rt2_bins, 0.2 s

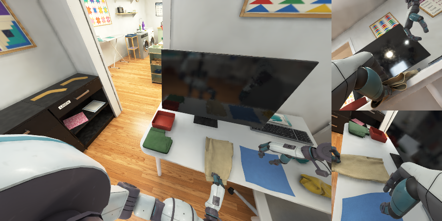R 614 -382 430, -1 0 -100, 50 87 0, 29, tips 21 34 153, 30 83 154, 6 83 154. L 439 -153 290, 88 11 -47, -47 -5 -88, 0, tips 22 -47 154, 30 -66 156, 5 -63 154. Base. Head 25 43. Camera 101 36 1080, 66 31 -68, 43 -90 0

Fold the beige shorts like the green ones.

0 128 128 128 128 128 128 191 128 128 128 128 128 128 128 128 128 129 128 132 128 132 128 255 128 128 128 128 128 128 128 128 128 128 128 128 128 128
